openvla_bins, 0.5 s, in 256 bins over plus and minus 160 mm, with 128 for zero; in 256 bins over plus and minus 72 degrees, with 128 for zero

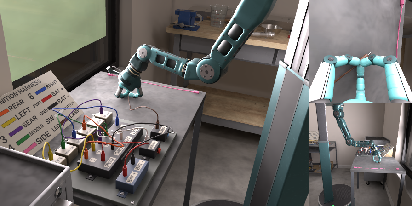R -115 -35 1344, -13 53 84, 80 -45 41, 4, tips 0 -11 136, 8 5 133, -10 6 136. Base. Camera 1397, 6 -89 -46

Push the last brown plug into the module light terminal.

130 100 113 128 128 128 0 128 130 128 125 126 126 128 127 127 128 128 128
